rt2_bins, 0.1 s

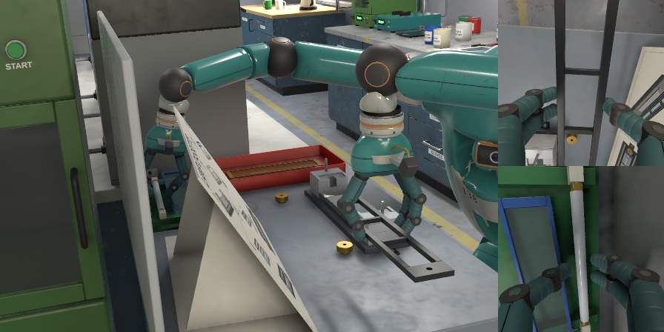R 654 -464 863, 23 -8 -97, 90 -36 25, 23, tips 0 -20 145, 12 19 146, -12 19 147. L 569 115 945, 0 0 -100, 94 -33 0, 50, tips 0 33 145, 12 -34 146, -12 -34 146. Base. Camera 1183 711 1334, -52 -79 -32, -83 56 -6

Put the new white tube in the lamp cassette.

0 129 128 126 128 128 128 209 128 128 128 128 128 128 128 128 128 128 128 128 128 128 128 184 128 128 128 128 128 128 128 128 128 128 128 128
